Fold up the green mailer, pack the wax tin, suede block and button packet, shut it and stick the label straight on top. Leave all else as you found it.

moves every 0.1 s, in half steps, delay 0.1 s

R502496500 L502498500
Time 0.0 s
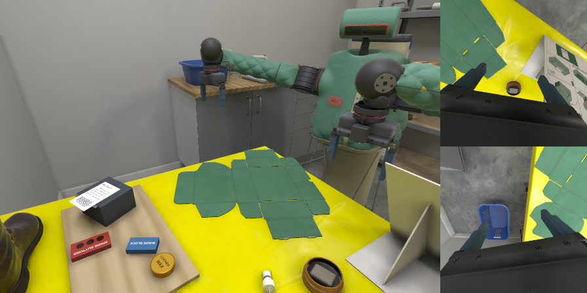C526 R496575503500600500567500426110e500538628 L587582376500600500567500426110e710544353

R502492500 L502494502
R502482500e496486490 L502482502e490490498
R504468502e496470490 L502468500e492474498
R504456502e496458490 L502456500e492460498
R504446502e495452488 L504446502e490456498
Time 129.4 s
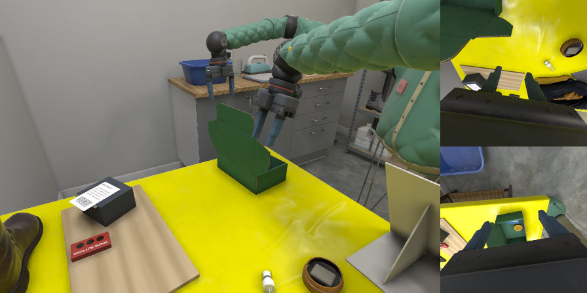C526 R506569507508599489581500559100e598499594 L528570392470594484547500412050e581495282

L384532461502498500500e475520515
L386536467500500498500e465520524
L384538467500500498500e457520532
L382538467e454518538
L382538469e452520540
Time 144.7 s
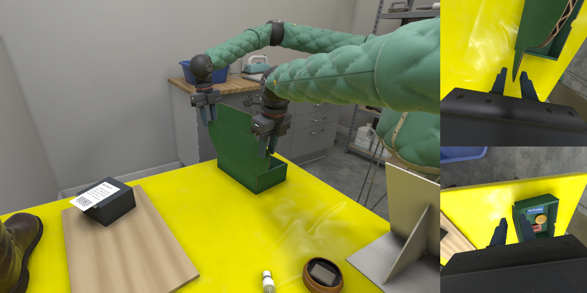C526 R493587470511599491582496557028e573505565 L537587406495599514582495557028e578503282

R502498502500500500472 L502496502500500500472
hold
hold
hold
hold
R502496500
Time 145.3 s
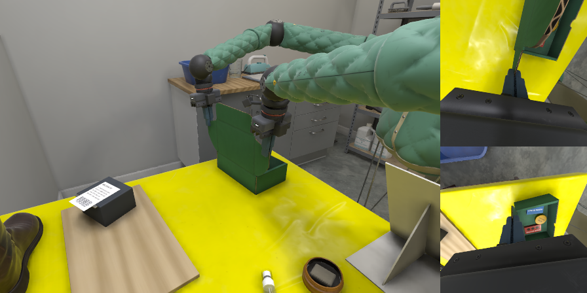C526 R493587470512599491582495557002e573505565 L537587406496599514582495557002e578503282

R510496506498516502500 L510496508496484502500
R527496515496546506500e517494527 L523496519494454506500
R537496520494566508500e528482539 L529498531492434506500
R541498516496574506500 L528498533494426506500
R538498508496576504500 L522498533496424504500
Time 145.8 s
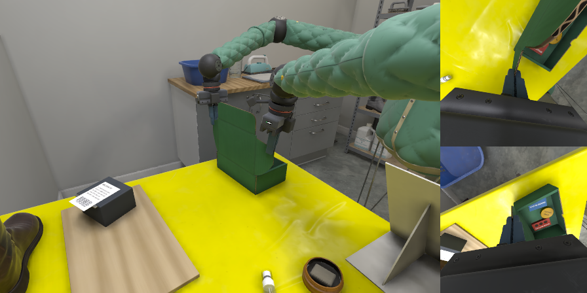C526 R499587473503599486597501524002e578502572 L542587411488599508556501583002e575500286

R538500502496574502500e517482515 L516500533498424504500e453480560
R538500498494574502500e515474511 L512502536498424504500e449478568
R540500496492574502500e514476509 L510502538498426506500e447480574
R540502494490572504500e514480509 L508504540496426510500e446482581
R542506492486574509500e515484511 L508506544497426516500e442486593
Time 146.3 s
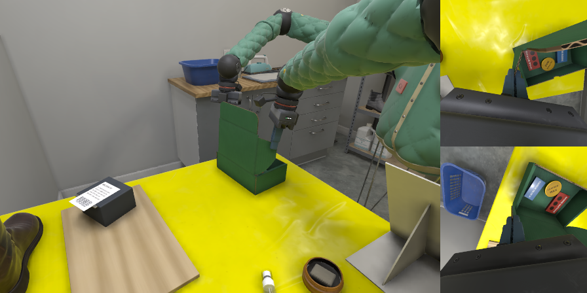C526 R508588472489598484589503455002e585494578 L545588419481598495489503599002e564493301

R542508492480570511500e515490515 L506510544495430520500e444488597
R540512492474566511500e515506523 L506512540495434526500e447490605
R536518498473548517500e520554549 L512518534491452532500
R531524511473520527500e531586573 L521524527482480535500
R527532521472504535500 L527532523474496537500
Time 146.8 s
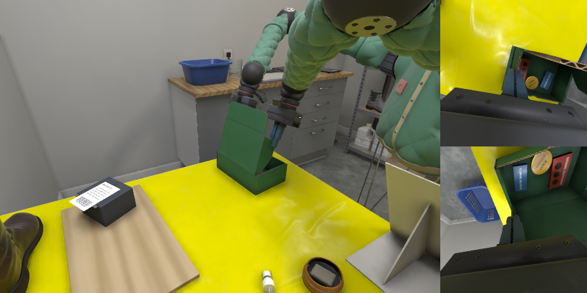C526 R518592471464590477552499415002e592493585 L547592429466591475438498579002e551488327

R527536521472500537500 L527534521472500539500
R523538517474498537500 L525538515470502537500
R519540513478496537500 L520538509470504535500
R515538511480494537500e550622550 L516538505471506533500
R512540507480496537500 L514540501471504533500
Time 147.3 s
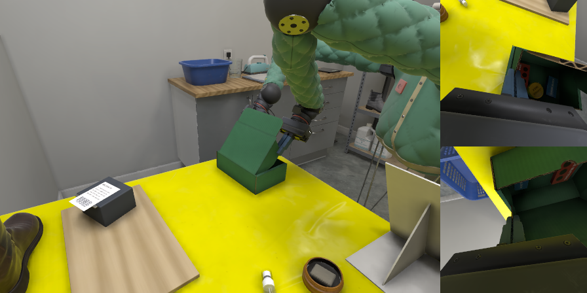C526 R524601476437564457555498416002e607523606 L553602433438565456441498580002e541489366

R508538506480496535500e543606526 L512538501471504533500
R506528504487498523500e527564515 L508526502481502523500
R504510500496498508500e506520502 L504508500492500510500
Re494500494
R502498494502500500500
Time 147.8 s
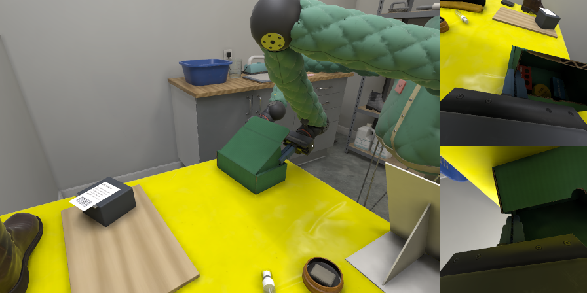C526 R525608477426543448557499418002e617545613 L555608434427544449443500582002e538497392

hold
hold
R500500500500500500540
R502500500500500500540
R502498498502500500540 L502498498
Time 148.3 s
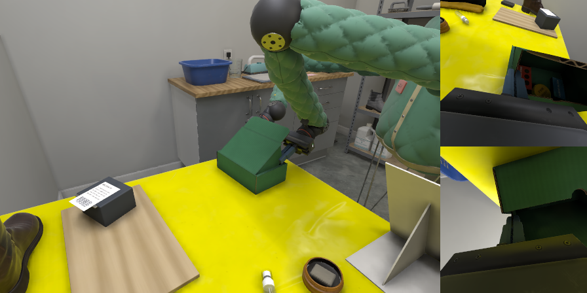C526 R525608477426543448557500418012e617545613 L555608434426544448442500582002e538497392

R502496496502500500540
R500496496500500500540
R502498498500500500540
R502496500500500500538
hold
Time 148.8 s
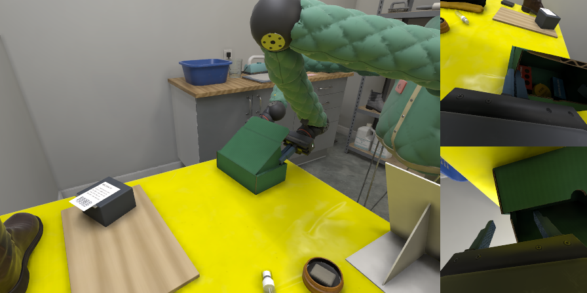C526 R525609477426544448557500418082e617545613 L555608434427544448443500582002e538497392

hold
hold
hold
hold
R502498498
hold
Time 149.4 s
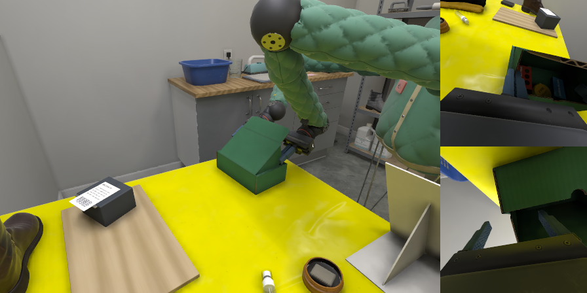C526 R525608477426544448557500418100e617545613 L555608434427544448443500582002e538497392

hold
Re500512498
Re508532500
Re512542499
Re514546499
Re514542501
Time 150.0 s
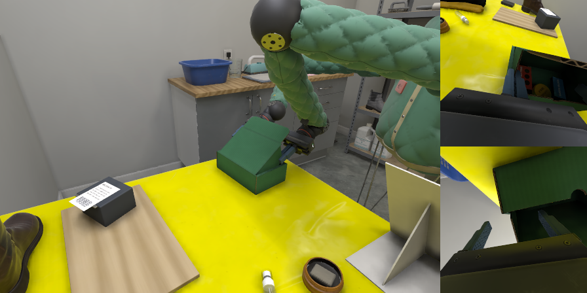C526 R525608477426544449557500418100e619550614 L555608434427544448443500582002e538497392

Re514544499
Re516546499
Re516546497
Re514544495
Re514544495
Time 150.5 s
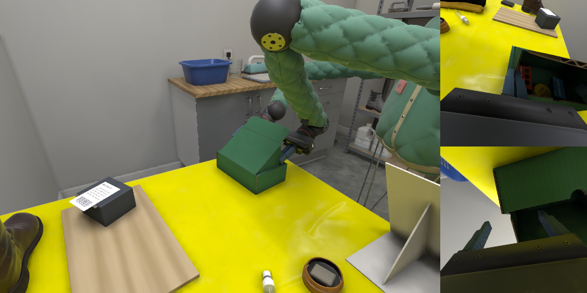C526 R525608477426544448557500418100e624561614 L555608434427544448443500582002e538497392

Re514544493
Re514542493
Re514544491
Re516546491
R508494502e518532497
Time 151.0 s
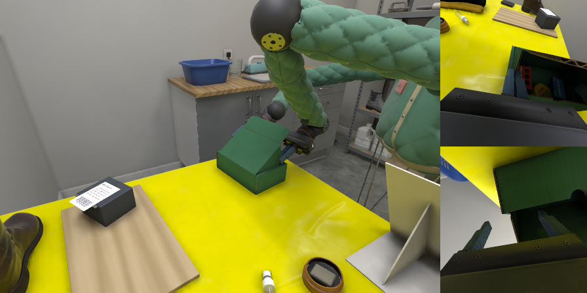C526 R525608477426544448557500418100e628572613 L555608434427544448443500582002e538497392

R521484513e523502511
R524476533504496498500e529472525
R509470558510488494500e534438539
R495468572514482491500e532422539
R481472561516476489500e509420526
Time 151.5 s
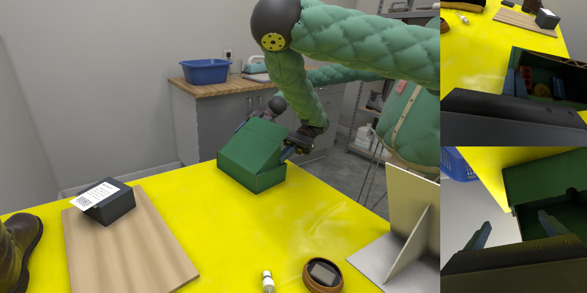C526 R528605484429547447561501420100e636569618 L555608434427544448442500582002e538497392

R472478539517474485500e482432509
R465478530519472485500e466444496
R465480518523466483500
R464478496529458479500
R463472476533450476500
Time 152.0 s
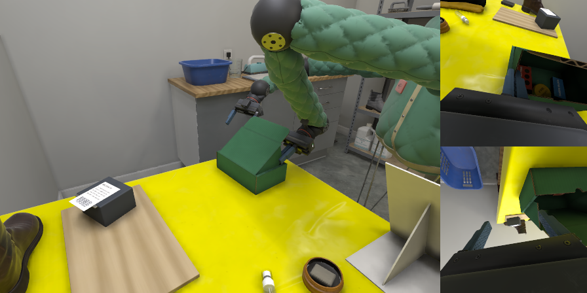C526 R521599496451564441579504439100e633551621 L555608434427544448442500582002e538497392

R464472462537444472500
R470474453539440472500
R478478447541440472500
R483484443543440472500e364456382
R495494436541442472500
